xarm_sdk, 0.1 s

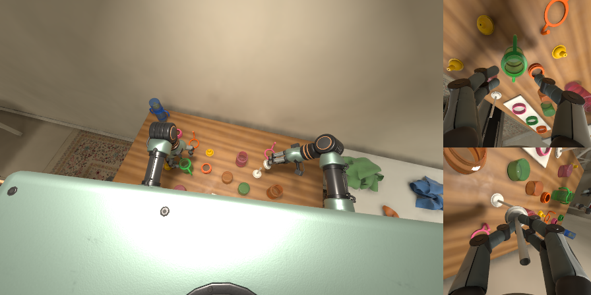R 399 -184 163, -2 61 -79, -13 79 60, 0, tips 0 -8 145, 12 9 147, -12 3 145. L 370 215 144, -2 -9 -100, 67 -74 5, 59, tips 0 39 146, 12 -38 146, -12 -38 147. Base. Camera 113 5 874, 42 5 -91, 12 -99 0
right.set_servo_cartesian([399.3, -183.7, 162.7, 142.7, 3.6, -173.4])
right.set_gripper_position(0)
right.move_thumb(0.0, -8.4, 144.6)
right.move_index(11.5, 9.4, 146.6)
right.move_middle(-11.5, 2.9, 145.1)
left.set_servo_cartesian([370.0, 214.6, 143.8, 177.2, 4.2, 41.9])
left.set_gripper_position(400)
left.move_thumb(0.0, 38.5, 145.7)
left.move_index(11.5, -37.7, 146.5)
left.move_middle(-11.5, -38.0, 146.5)
base.move(0.0, 0.0, 0.0)

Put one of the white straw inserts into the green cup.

right.set_servo_cartesian([403.4, -136.3, 200.4, 126.6, 3.8, -173.9])
right.move_thumb(0.0, -4.5, 142.9)
right.move_index(11.5, 4.6, 144.4)
right.move_middle(-11.5, 2.2, 144.9)
left.set_servo_cartesian([371.1, 190.9, 166.1, 168.0, 13.9, 38.9])
left.set_gripper_position(377)
left.move_thumb(0.0, 35.5, 145.7)
left.move_index(11.5, -36.4, 146.4)
left.move_middle(-11.5, -36.7, 146.5)
base.move(0.0, 0.1, 0.0)
